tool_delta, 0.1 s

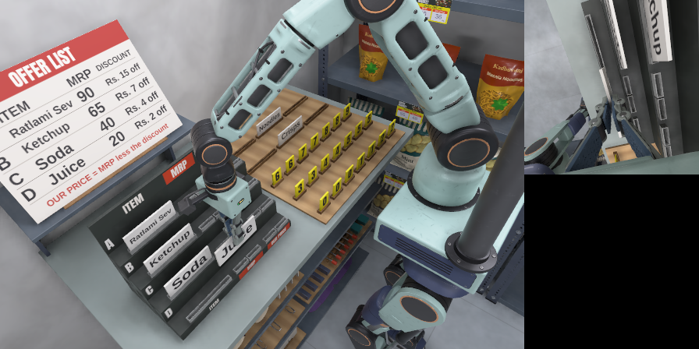R -131 701 512, 1 100 0, -76 0 65, 4. Base. Camera 847, -7 70 71, 100 10 0

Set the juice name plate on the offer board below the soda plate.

R550497510500501500496 B500500500
